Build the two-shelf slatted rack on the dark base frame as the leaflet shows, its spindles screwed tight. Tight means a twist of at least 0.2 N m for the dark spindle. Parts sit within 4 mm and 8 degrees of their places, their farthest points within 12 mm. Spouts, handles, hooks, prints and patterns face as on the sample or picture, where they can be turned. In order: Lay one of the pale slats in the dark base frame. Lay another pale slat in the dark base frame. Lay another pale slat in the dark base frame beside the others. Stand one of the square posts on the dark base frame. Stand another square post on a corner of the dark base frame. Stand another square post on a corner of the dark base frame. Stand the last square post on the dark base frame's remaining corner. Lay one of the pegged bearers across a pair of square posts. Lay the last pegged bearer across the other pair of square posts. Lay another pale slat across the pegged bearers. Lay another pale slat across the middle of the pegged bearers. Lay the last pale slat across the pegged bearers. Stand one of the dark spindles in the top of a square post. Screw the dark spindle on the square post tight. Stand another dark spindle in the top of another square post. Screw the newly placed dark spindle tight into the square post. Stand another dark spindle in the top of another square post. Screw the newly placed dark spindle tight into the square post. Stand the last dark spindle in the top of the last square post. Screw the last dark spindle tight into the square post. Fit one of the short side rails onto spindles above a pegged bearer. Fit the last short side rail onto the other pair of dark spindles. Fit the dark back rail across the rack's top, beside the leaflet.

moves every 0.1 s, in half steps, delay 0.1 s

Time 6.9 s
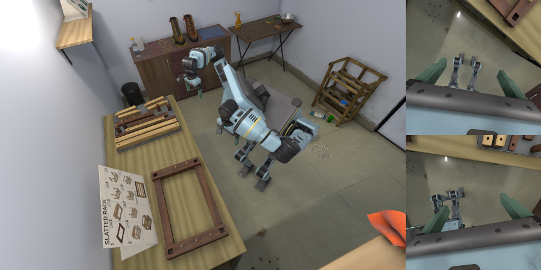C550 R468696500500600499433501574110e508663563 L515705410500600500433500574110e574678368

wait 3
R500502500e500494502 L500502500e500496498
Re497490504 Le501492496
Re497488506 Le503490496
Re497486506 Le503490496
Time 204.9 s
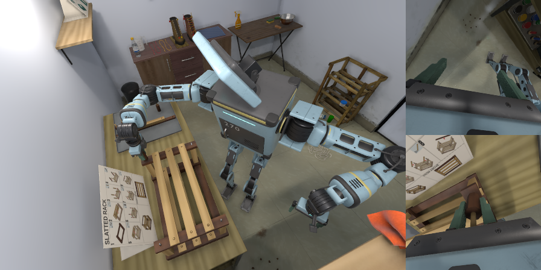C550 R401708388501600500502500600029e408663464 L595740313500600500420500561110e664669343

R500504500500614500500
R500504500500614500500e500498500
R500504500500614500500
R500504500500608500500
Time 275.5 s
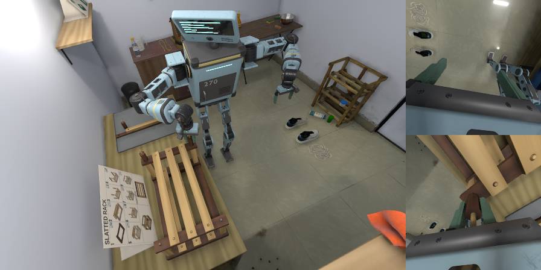C550 R464709410501600501402501522029e399665450 L624740517500600500404500471110e640669591

R500500500500614500500
R500500500500614498500
R500500500500612500500e500494502
R500500500500612500500
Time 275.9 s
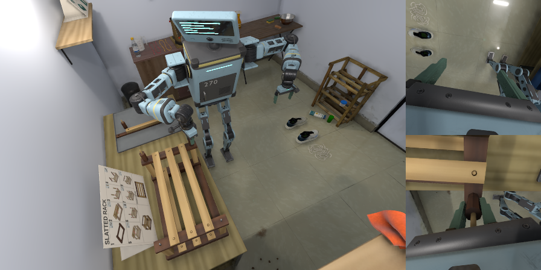C550 R464709410501600501462500592029e398664450 L624740517500600500404500471110e640669591

R500500500500596500500
R500500500500552500500
R500500500500516500500
hold
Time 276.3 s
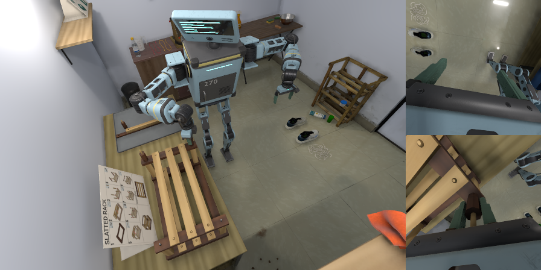C550 R464709410501600501514499599029e398664450 L624740517500600500404500471110e640669591

hold
R500500500500500500510
R500500500500500500509
hold
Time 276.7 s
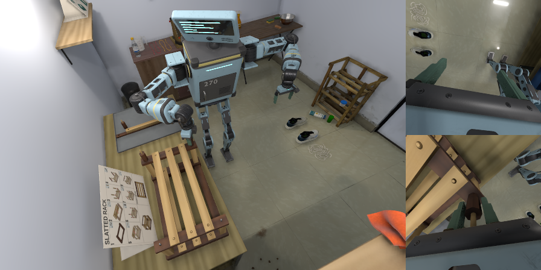C550 R464709410501600501516499599039e398664450 L624740517500600500404500471110e640669591

hold
R500500500500482500500
R500500500500438500500
R500500500500402500500e498496500
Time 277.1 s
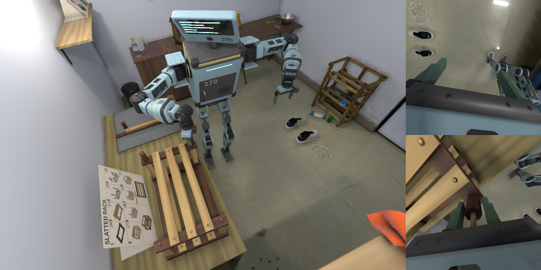C550 R464709410501600501504499600038e398664450 L624740517500600500404500471110e640669591

R500500500500390500500
R500500500500388500500
R500498500498386500500
R500500500500388500500e500498502
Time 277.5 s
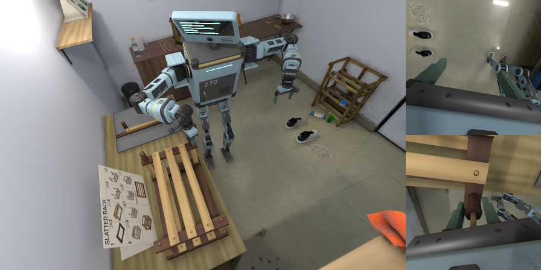C550 R464709410501600501430500571038e398664450 L624740517500600500404500471110e640670591

R500500500500386500500
R500500498500386500500
R500504500500388500500
R500500500498388500500e498496500
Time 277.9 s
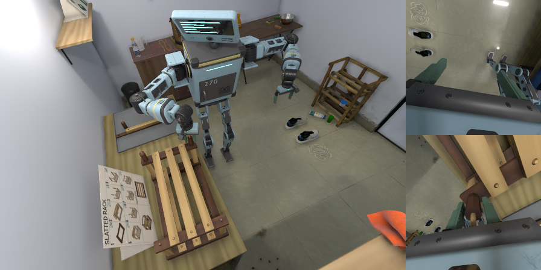C550 R464709410502600501401502484038e399665450 L624740517500600500404500471110e640669591

R500500500498386500500
R500498500500386500500
R500498500500388500500
R500502500498388502500
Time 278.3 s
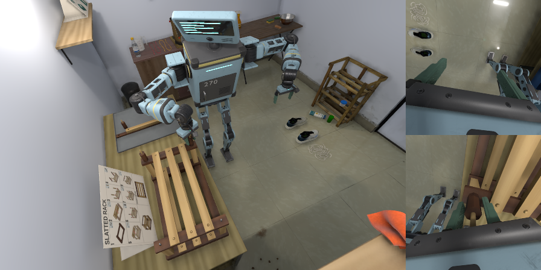C550 R464708410502600501438502422038e398665450 L624740517500600500404500471110e640670591

R500502500498386502500e500496500
R500500500500386500500
R500498500500388500500
R500500500500388500500
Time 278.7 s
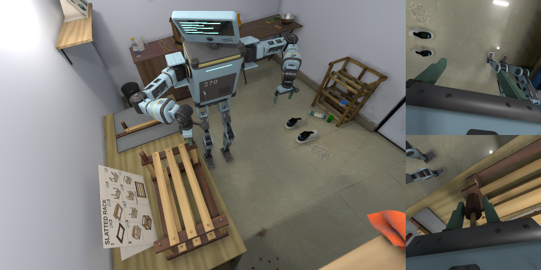C550 R464709410502600501517501401038e398665450 L624740517500600500404500471110e640670591

R500500500498386500500e500496500
R500500500498386500500
R500498500500386500500
R500500500500388500500
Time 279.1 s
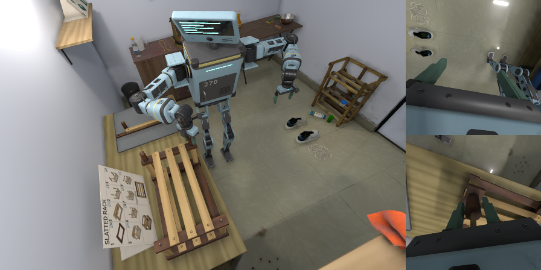C550 R464709410502600501585499448038e398665450 L624740517500600500404500471110e640670591

R500500500498388500500e500498500
R500500500498386500500
R500500500498386500500
R500502500500404500486
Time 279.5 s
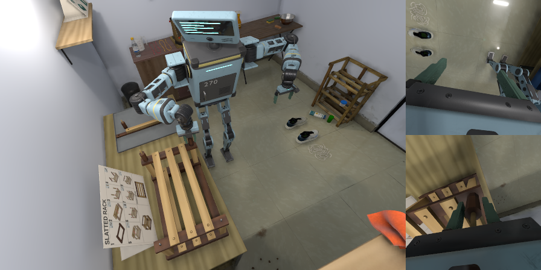C550 R464709410502600501596498529038e398665450 L624740517500600500404500471110e640670591

R500500500500448500500
R500500500
hold
R500500500500518500500
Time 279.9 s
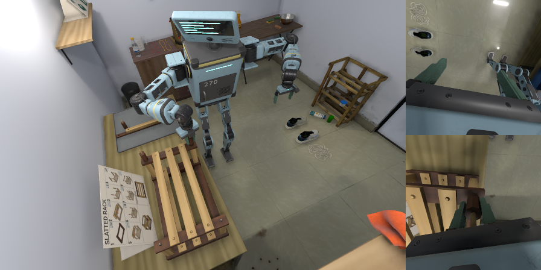C550 R464709410502600501581498559029e399666450 L624740517500600500404500471110e640670591

R500500500500562500494e498492502
R500500500500598500500
R500500500500612500500
R500500500500614500500
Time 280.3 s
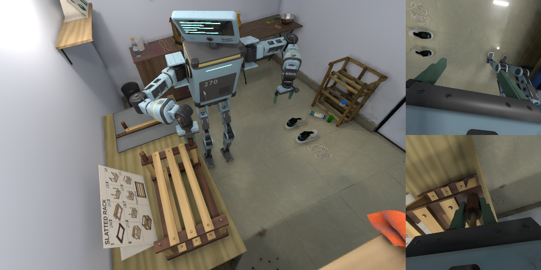C550 R464709410502600501599498512029e398665450 L624740517500600500404500471110e640669591

R500500500502614500500e500496500
R500500500502614500500
R500500500502614500500
R500500500502612500500
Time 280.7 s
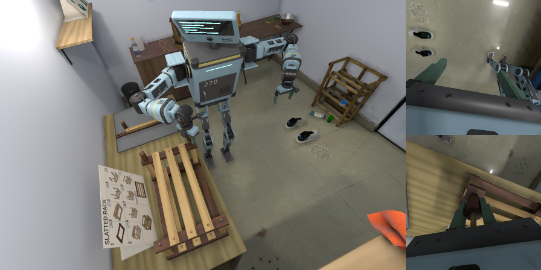C550 R464709410502600501567499426029e398665450 L624740517500600500404500471110e640669591

R500500500502614500500e500496500
R500500500502614500500
R500500500502614500500
R500500500502614498500
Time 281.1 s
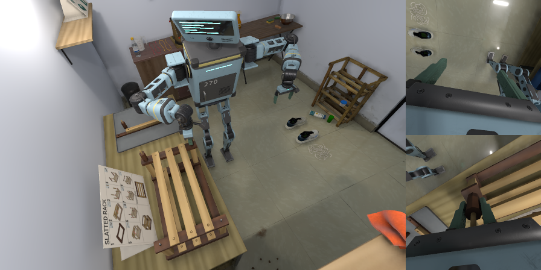C550 R464709410501600500499500400029e398665450 L624740517500600500404500471110e640669591

R500500500500614498500e500496500
R500500500500614498500
R500500500500614498500
R500500500500614498500
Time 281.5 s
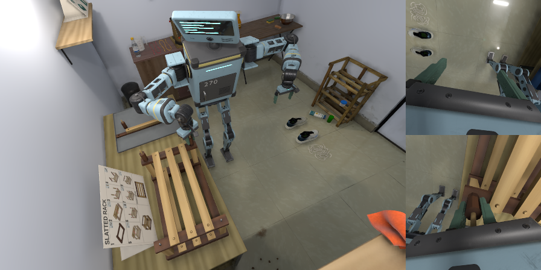C550 R464709410501600500424501435029e398665450 L624740517500600500404500471110e640669591

R500500500500614498500e500496500
R500500500500614498500
R500500500500614498500
R500500500500614498500e500498500
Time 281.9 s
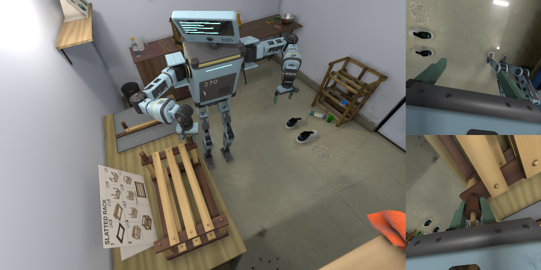C550 R464709410501600501401501514029e398665450 L624740517500600500404500471110e640669591

R500500500500614498500
R500500500500604498500
R500500500500576500500
R500500500500552500500
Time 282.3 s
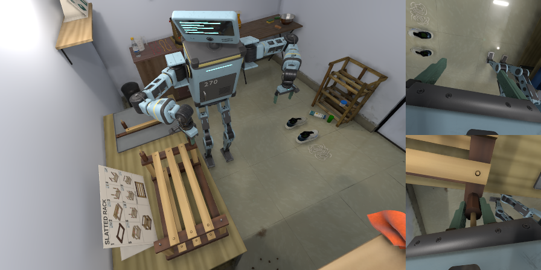C550 R464709410501600501444500583029e399665450 L624740517500600500404500471110e640670591

R500500500500542498500e498494502
R500500500500536498500
R498500500500526500500
R498500500500518500500
